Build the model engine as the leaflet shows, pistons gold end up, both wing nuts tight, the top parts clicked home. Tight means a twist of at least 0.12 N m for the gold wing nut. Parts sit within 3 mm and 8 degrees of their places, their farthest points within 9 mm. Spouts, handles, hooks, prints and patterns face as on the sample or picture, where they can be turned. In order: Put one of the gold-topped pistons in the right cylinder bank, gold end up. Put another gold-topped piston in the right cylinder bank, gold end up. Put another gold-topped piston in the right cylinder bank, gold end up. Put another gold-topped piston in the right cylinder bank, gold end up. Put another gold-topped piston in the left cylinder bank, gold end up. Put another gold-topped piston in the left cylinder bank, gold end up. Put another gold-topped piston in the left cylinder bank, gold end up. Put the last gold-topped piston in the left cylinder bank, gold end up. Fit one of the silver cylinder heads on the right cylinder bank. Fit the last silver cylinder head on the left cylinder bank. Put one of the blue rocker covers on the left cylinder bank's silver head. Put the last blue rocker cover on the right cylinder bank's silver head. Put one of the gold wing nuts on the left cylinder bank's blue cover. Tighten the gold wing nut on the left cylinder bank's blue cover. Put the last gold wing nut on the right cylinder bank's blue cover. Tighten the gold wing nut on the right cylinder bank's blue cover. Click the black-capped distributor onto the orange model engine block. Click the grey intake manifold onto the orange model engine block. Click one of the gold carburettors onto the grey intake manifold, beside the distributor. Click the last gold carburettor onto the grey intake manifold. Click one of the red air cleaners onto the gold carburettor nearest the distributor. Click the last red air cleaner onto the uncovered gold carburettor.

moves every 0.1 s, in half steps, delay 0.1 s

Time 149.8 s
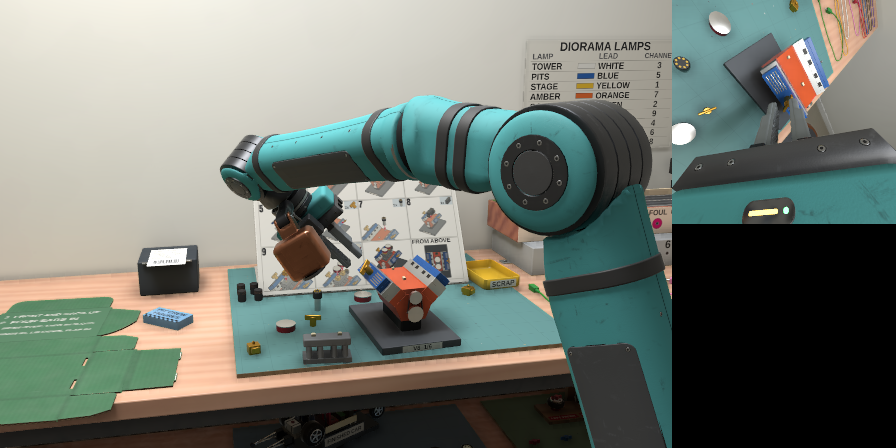C515 R509582512569571516572433482016

R507498491558554514500
R506498492551548514505
R506498492544540510500
R506498494535532509510
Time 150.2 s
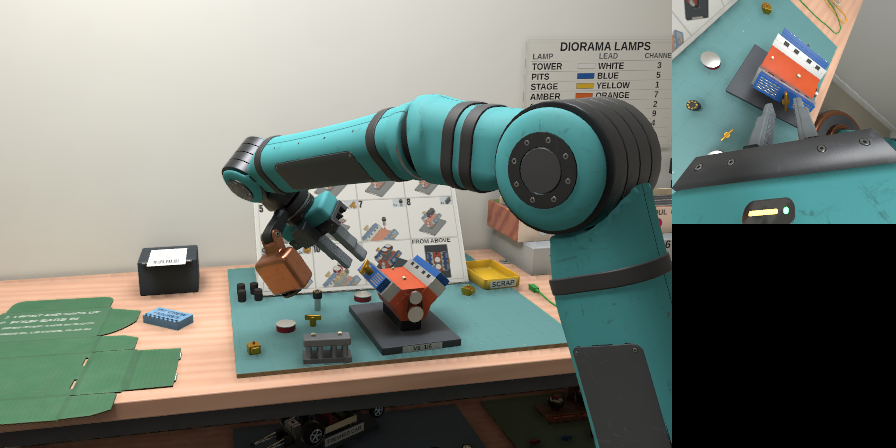C515 R510582511569570517565450442027

R506498494525524506500
R506498494517516505500
hold
hold
